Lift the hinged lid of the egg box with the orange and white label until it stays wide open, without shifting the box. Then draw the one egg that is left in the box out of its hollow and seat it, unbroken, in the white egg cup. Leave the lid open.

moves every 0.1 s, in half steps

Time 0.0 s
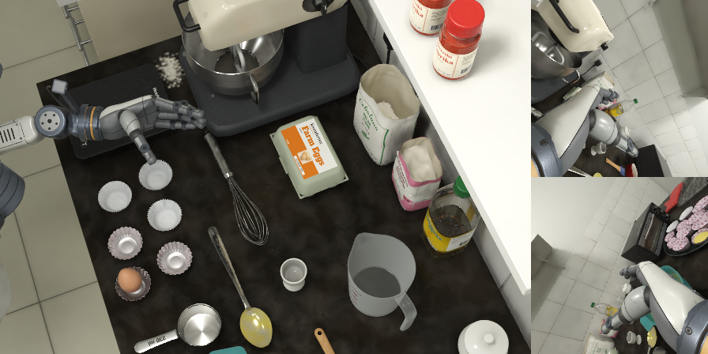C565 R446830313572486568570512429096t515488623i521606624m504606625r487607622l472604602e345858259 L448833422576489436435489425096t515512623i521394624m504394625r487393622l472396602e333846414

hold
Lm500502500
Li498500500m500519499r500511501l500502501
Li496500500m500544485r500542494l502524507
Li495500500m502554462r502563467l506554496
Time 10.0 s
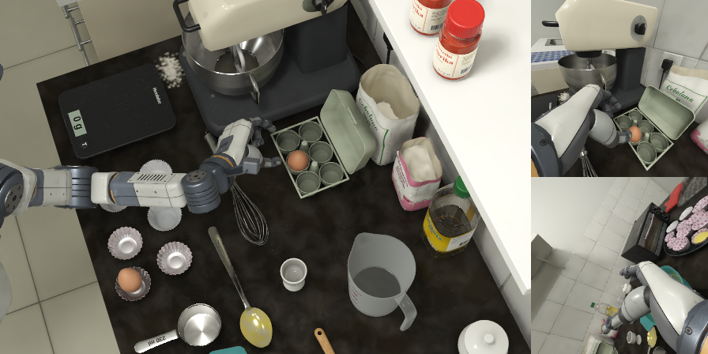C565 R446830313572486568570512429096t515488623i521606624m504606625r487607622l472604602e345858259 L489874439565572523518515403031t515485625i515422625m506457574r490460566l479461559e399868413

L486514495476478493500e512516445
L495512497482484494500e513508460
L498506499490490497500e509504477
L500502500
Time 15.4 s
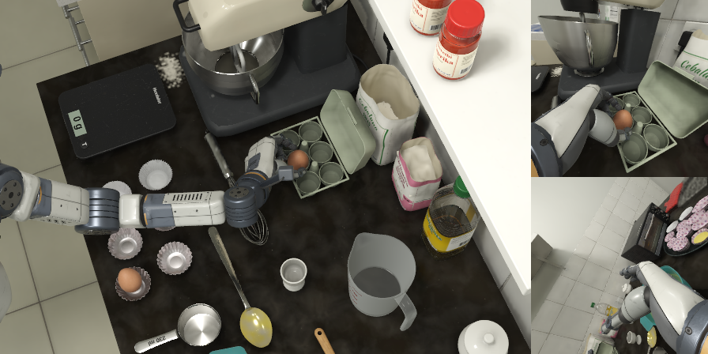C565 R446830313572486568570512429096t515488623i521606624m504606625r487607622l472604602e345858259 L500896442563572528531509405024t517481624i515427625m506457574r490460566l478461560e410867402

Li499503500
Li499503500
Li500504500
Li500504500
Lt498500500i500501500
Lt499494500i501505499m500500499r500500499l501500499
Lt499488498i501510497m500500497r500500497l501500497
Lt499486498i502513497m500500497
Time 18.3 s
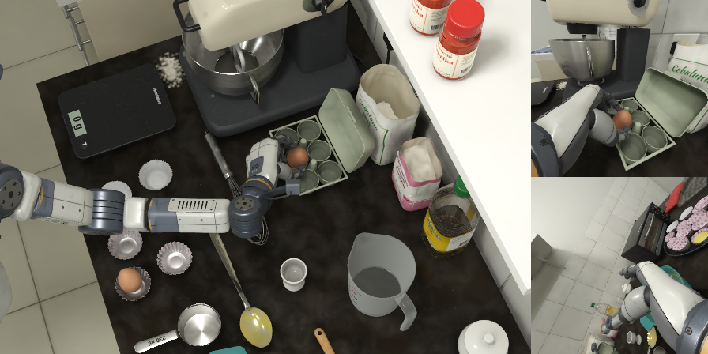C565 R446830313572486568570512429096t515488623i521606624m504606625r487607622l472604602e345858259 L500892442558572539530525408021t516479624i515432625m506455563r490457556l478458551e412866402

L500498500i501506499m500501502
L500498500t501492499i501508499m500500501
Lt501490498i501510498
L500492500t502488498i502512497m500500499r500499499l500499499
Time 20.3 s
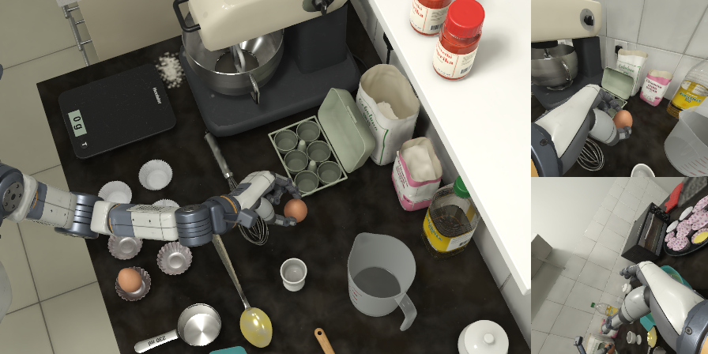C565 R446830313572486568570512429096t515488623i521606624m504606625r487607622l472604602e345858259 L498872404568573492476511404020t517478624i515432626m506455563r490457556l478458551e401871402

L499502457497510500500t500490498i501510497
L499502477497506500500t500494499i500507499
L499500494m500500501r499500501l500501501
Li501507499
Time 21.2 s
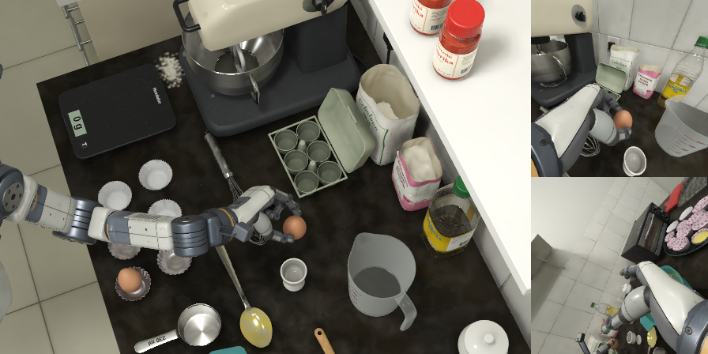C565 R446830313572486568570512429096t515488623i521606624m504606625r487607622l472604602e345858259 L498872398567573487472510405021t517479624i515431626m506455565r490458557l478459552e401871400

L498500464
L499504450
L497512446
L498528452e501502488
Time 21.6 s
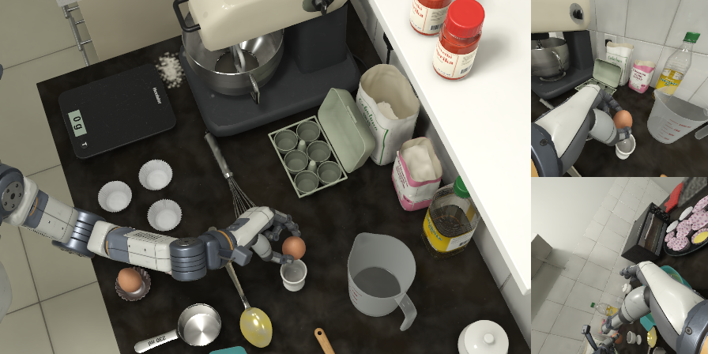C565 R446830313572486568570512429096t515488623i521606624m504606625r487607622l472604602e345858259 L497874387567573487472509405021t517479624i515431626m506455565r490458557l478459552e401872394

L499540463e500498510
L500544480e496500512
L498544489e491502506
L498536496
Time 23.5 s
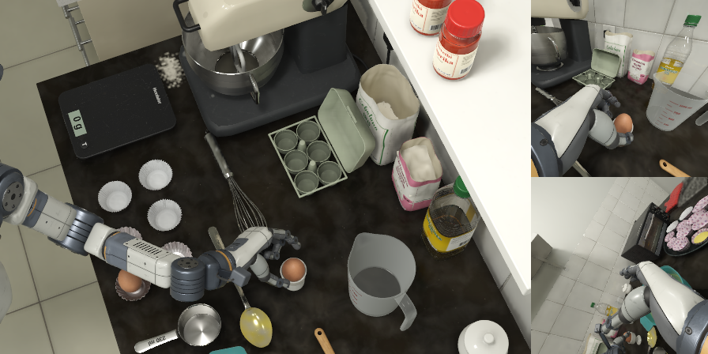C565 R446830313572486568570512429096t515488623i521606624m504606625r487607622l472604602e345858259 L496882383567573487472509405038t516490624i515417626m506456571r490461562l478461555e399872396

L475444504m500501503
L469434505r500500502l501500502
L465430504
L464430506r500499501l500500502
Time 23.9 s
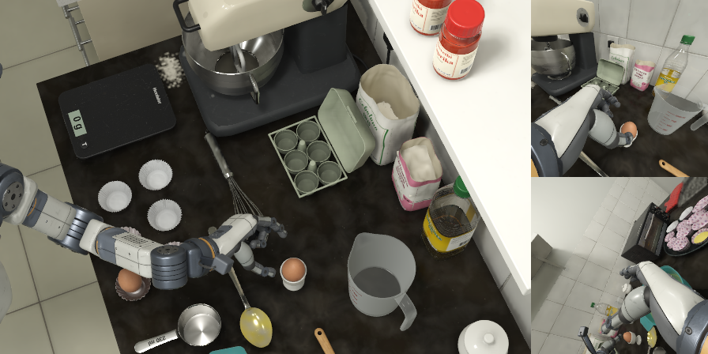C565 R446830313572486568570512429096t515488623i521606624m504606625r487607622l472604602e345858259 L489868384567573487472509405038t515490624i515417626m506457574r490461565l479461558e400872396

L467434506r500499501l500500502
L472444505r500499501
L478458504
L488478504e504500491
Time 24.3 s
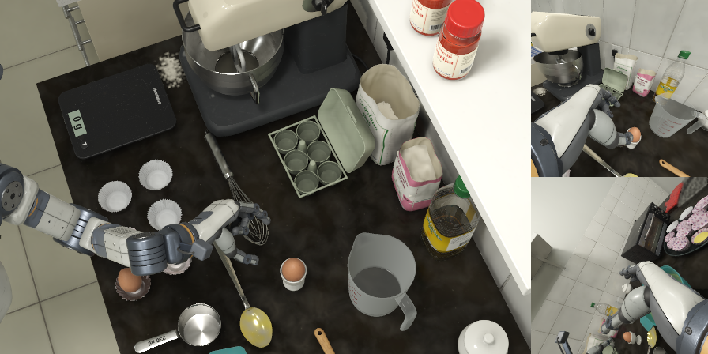C565 R446830313572486568570512429096t515488623i521606624m504606625r487607622l472604602e345858259 L483856385567573487472509404038t515490624i515417626m506457574r490460566l479461559e402871395

Le499502492
L500500500
hold
hold
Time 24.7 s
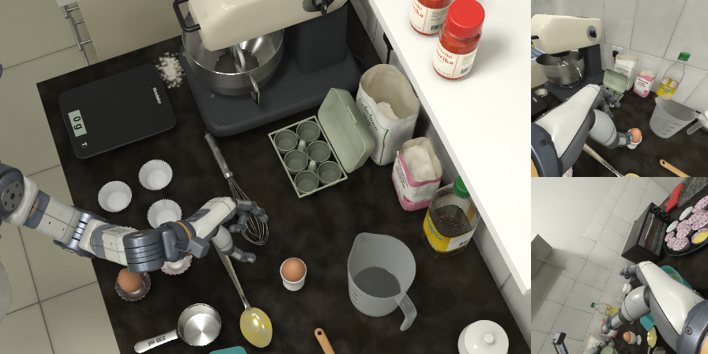C565 R446830313572486568570512429096t515488623i521606624m504606625r487607622l472604602e345858259 L482855386567573487472509404038t515490624i515417626m506457574r490460566l479461559e402872394

hold
hold
hold
hold
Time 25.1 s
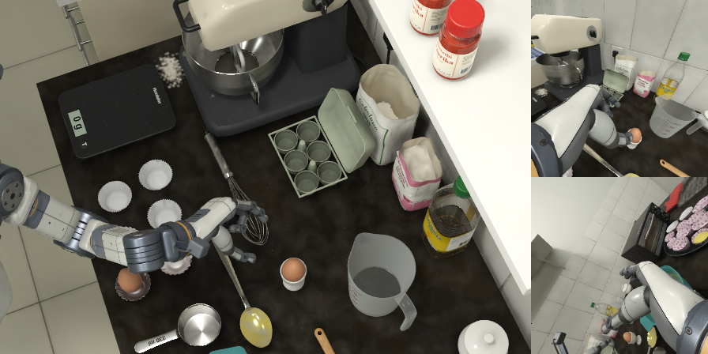C565 R446830313572486568570512429096t515488623i521606624m504606625r487607622l472604602e345858259 L482855385567573487472509404038t515490624i515417626m506457574r490460566l479461559e402872394

hold
hold
hold
hold
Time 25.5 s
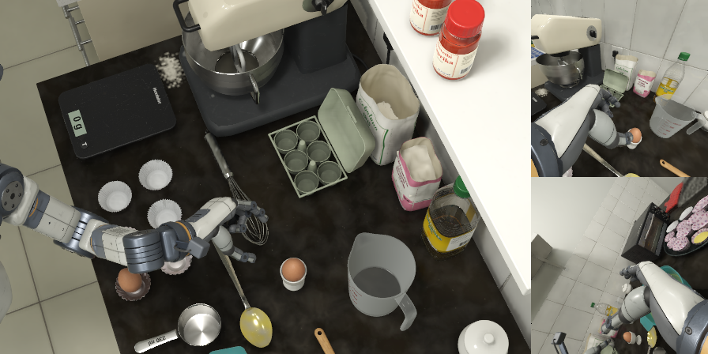C565 R446830313572486568570512429096t515488623i521606624m504606625r487607622l472604602e345858259 L482855385567573487472509404038t515490624i515417626m506457574r490460566l479461559e402872394

done
